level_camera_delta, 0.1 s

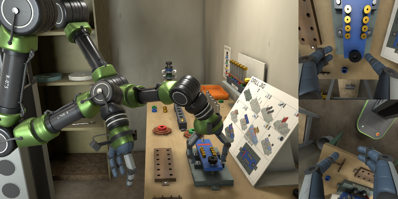R -90 428 685, 0 100 0, -53 0 85, 46, tips 0 -32 145, 12 31 146, -12 31 147. L 170 443 800, 0 100 0, 100 0 -9, 80, tips 0 51 145, 12 -47 147, -12 -47 147. Base. Camera 531, -1 29 96, 100 4 0

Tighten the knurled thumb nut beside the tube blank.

R500500500500500500501t500500500i500500500m500500500 L494500500500500500499t500499500i500499500m500499500 B500500500
